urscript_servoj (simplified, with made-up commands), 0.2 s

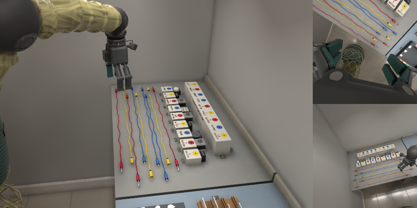R joints 151 30 45 110 -43 -73 52, 626 -110 326, 0 0 -100, 0 -100 0, 112. Torso joints 584. Base. Camera 340 -1056 810, 36 78 -51, 91 -42 1
servoj([2.6317, 0.5284, 0.7906, 1.9285, -0.7578, -1.2731, 0.9044])
rq_move(0)
set_torso([0.584])
set_base([0.000, 0.000, 0.0000])

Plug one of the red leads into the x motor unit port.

servoj([2.6300, 0.5279, 0.7905, 1.9267, -0.7570, -1.2740, 0.9031])
set_base([0.053, 0.000, -0.0015])
